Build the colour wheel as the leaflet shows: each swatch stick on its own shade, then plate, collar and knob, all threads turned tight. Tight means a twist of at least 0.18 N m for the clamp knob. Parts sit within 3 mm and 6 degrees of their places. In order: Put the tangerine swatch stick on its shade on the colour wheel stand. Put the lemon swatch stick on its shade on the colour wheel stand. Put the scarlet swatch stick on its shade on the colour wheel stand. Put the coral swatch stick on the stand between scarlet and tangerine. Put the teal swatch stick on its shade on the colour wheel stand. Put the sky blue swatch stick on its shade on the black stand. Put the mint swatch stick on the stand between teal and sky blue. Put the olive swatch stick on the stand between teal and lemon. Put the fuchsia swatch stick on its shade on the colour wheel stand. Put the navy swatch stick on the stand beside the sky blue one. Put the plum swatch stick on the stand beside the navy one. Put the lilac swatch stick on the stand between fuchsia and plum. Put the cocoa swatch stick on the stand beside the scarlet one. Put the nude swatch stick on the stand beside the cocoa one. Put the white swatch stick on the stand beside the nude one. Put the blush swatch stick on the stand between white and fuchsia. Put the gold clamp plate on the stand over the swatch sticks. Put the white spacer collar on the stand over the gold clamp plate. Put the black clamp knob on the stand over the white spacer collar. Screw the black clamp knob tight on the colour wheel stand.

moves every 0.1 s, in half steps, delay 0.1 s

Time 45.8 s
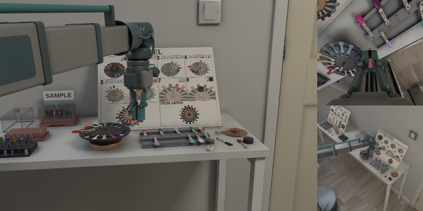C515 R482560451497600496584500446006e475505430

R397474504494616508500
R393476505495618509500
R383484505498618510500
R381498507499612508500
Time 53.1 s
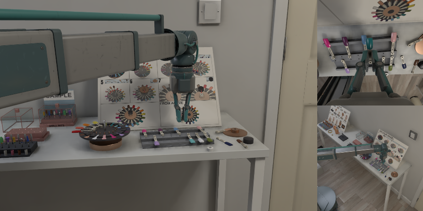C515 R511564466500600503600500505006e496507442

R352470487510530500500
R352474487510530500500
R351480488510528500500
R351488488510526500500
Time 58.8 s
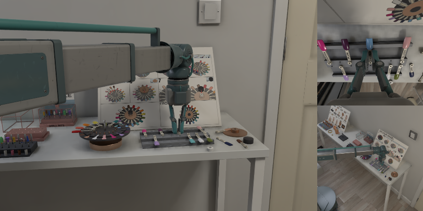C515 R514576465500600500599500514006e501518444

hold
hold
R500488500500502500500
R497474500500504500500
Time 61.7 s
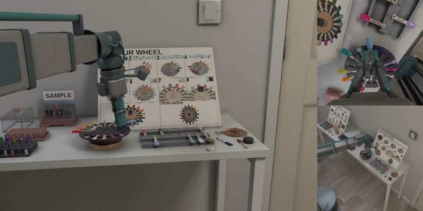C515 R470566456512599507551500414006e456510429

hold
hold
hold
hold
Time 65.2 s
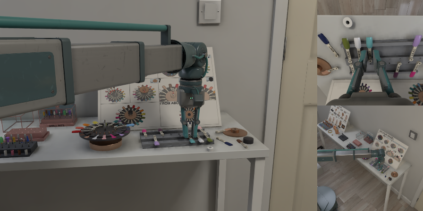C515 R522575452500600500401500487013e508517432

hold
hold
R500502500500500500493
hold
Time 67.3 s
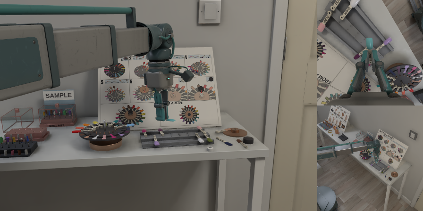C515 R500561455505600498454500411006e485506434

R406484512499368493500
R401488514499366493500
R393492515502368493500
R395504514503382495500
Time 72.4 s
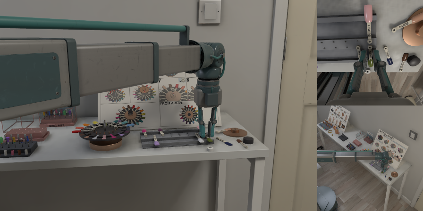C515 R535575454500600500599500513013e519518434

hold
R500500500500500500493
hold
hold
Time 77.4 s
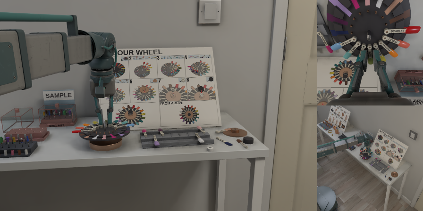C515 R457566463498599513401500486013e452510431

hold
R500490500
R503478500
R520458499497500500500
R543446499
R578452498492500499500
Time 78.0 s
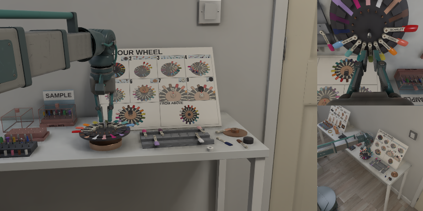C515 R458563463498599513401500486013e452508431

R607468498487500497500
R627498497485502497500
R628524499483502498500
R604552498486502499500
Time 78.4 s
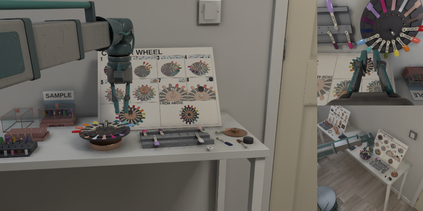C515 R473557462499600508401500486013e465502434

R570570497489500499500
R537568498493500498500
R517552499
R506530501
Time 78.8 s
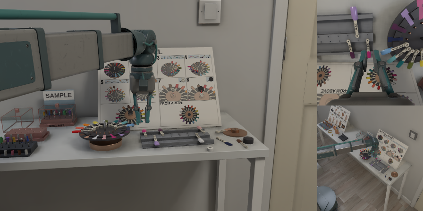C515 R487567462499600501401499487013e477510438

hold
hold
R500502500
hold
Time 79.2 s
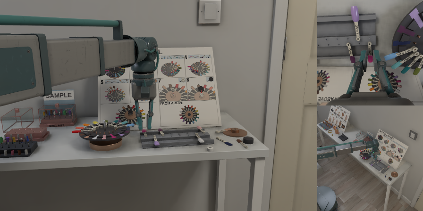C515 R488570462500600500401500487013e478513439

hold
R499510498
R499522498
R500528500
R500526500
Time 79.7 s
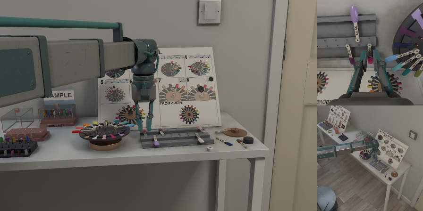C515 R488573461500600500401500487013e477515439

R500518500
hold
hold
hold
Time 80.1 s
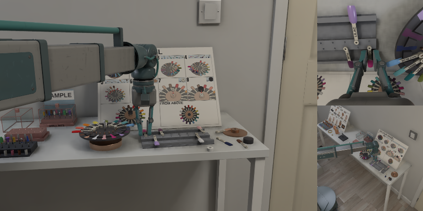C515 R488575461500600500401500487013e477518439

R500502500500500500493
hold
hold
hold
hold
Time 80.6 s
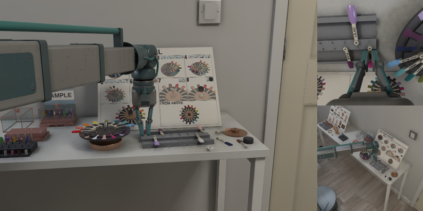C515 R488576461500600500401500487007e477518439

hold
R500500500500500500497
hold
hold
R500488500500498500500
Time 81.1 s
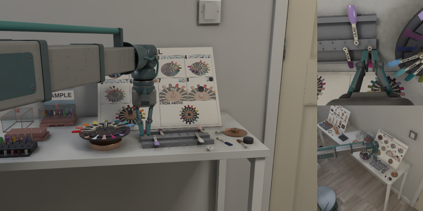C515 R488576461500600500401500487006e477518439

R500474500500490500500
R498454501500466500500
R497440500503438500500
R495432497504410502500
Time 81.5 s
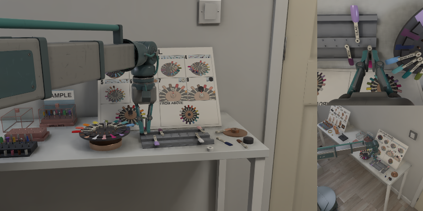C515 R488572462500600500402500481006e477515439

R491432492504388502500
R488436489503376503500
R485444484503372503500
R482450481502370506500
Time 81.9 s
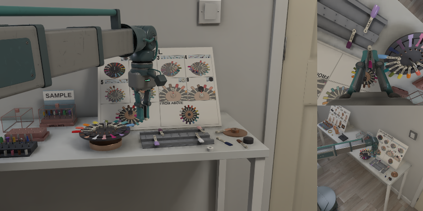C515 R486561461498600502427500431006e477506437

R477458475502368506500
R473466473501368504500
R469474468499368506500
R467484465498368504500
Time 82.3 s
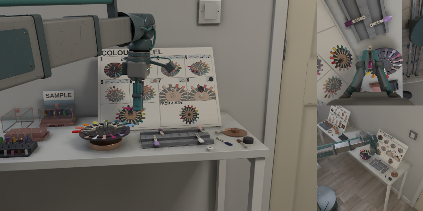C515 R482553456495600500502500400006e475498433

R465492464497368505500
R465500464497370505500
R465504464495370504500
R464510462495370504500
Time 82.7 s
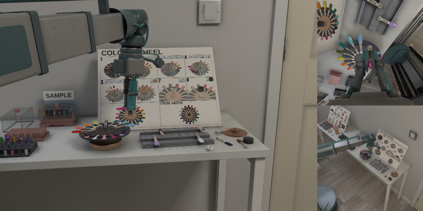C515 R477552451494600494569500427006e470498431

R463514461494370502500
R461520459494370502500
R460526458494372502500
R463536461494380499500
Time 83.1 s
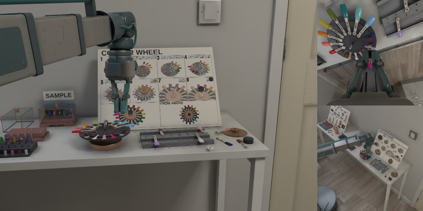C515 R470554444499599489600500492006e461501427

R468544467496394498500
R479546478497424500500
R490540488497454500500
R496528495
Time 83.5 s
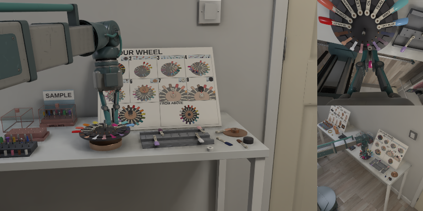C515 R466560439506599488591500543006e455505423

hold
R500504500
hold
hold
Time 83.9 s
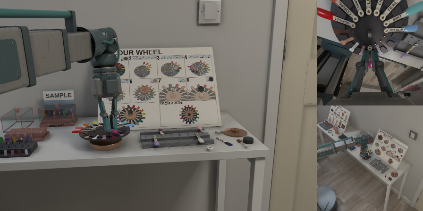C515 R465564439507599488586500551006e454508422

R501506502
R501510502
R501514502
R501514502
hold
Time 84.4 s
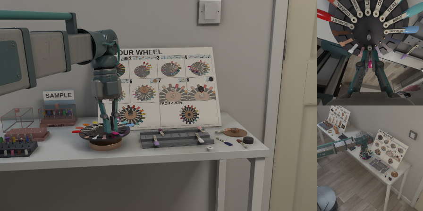C515 R465566439507599488586500551006e454510422

R500506500500500500507
hold
hold
hold
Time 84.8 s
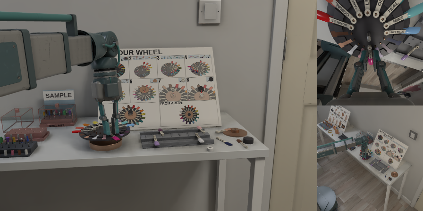C515 R465566439507599488586500551013e454510422

hold
hold
R501490502
R507478502
R532464505501500502500
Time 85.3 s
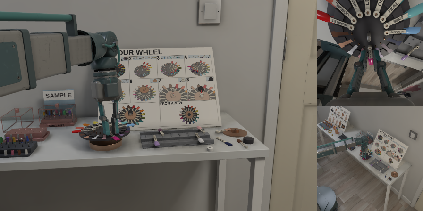C515 R465566439507599488586500551013e454510422

R566460511
R603466519504500502500
R632478526505500503500
R649492528507502502500
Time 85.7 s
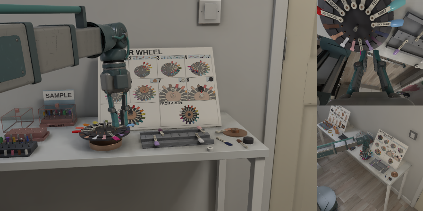C515 R477560441506599489586500551013e467504425

R658502529508502504500
R656508527508502504500
R654512527508502504500
R654514527508504504500
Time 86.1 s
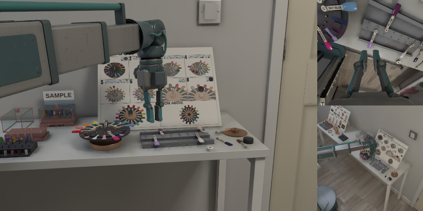C515 R502560446503600493587500550013e491505428

R655518528508504504500
R656522527507504502500
R654530527507502502500
R637538525
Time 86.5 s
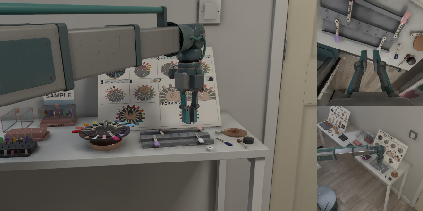C515 R527563450501600497588500548013e515507432

R615548520504500502500
R575548513
R542542507
R517526502
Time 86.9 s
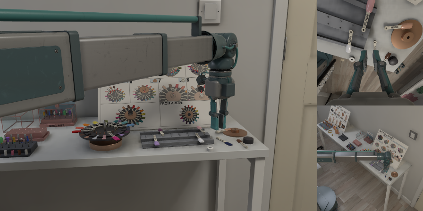C515 R545570453500600499588501548013e530514434

hold
R500506500
hold
hold
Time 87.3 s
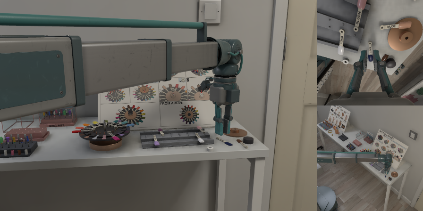C515 R546573453500600500588500548013e530515434

hold
R501512502500502500500
R501526502
R501534502503502500500
